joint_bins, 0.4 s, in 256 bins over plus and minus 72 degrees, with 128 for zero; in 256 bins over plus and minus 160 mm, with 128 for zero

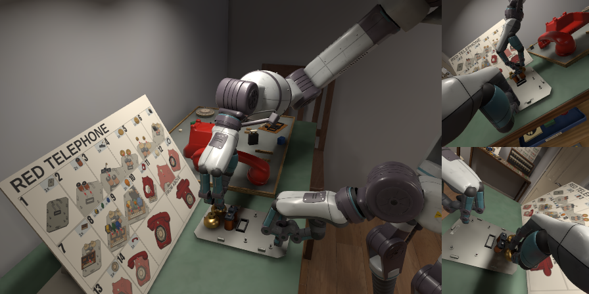R joints 48 29 -39 99 42 -65 0, 712 -71 51, 3 3 -100, 77 64 4, 0, tips 16 45 152, 34 68 154, 8 59 150. L joints 34 40 -41 113 35 -44 10, 624 79 24, 20 -17 -96, -75 60 -27, 0, tips 30 -54 100, 25 -62 154, 8 -54 93. Torso joints 523. Base. Camera 924 523 503, -31 -84 -44, -94 34 1

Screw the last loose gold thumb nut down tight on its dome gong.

119 111 134 135 69 99 191 0 127 128 128 128 129 129 128 127 128 128 128 128 128 128 128 128 0 128 128 128 128 127 128 128 128 128 128 128 128 128
